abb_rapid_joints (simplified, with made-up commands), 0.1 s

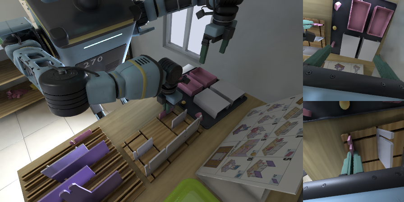R joints 125 0 -103 86 -86 77 -4, 462 77 808, 0 1 -100, 100 0 0, 4. L joints 143 54 -93 104 -75 100 -136, 495 292 999, 0 0 -100, 10 99 0, 110. Torso joints 335. Base. Camera 746 -237 1322, -53 43 -73, 66 75 -4
T_ROB_R: MoveAbsJ [125.4,-0.3,-102.8,86.2,-85.7,77.1,-4.2], v10, fine, tool0;
T_ROB_R: g_MoveTo 3.8;
T_ROB_L: MoveAbsJ [142.6,54.5,-92.9,103.6,-74.8,100.5,-135.6], v10, fine, tool0;
T_ROB_L: g_MoveTo 110.0;
Set_torso [335.2];
Set_base [0.0,0.0,0.0];

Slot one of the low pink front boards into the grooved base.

T_ROB_R: MoveAbsJ [124.9,-0.4,-103.2,86.0,-86.1,76.7,-4.2], v40, fine, tool0;
T_ROB_R: g_MoveTo 0.0;
